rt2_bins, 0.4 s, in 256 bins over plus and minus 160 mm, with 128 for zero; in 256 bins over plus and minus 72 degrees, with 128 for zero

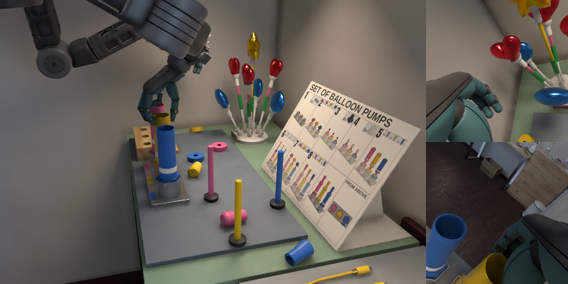R 328 28 964, 0 0 -100, -99 -16 0, 38, tips 15 20 124, 24 73 125, 6 74 125, -10 41 63. L 477 351 1014, 0 -1 -100, -81 -58 1, 56, tips 15 -11 125, 23 -82 126, 6 -83 125, -10 -40 66. Base. Camera 209 -912 1285, 25 89 -38, 96 -27 -1

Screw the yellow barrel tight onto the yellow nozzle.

0 127 128 128 128 128 80 194 128 130 128 128 126 128 128 126 128 128 128 124 128 128 128 128 128 128 104 128 128 128 128 128 128 128 128 128 128 128 128 128 128 128
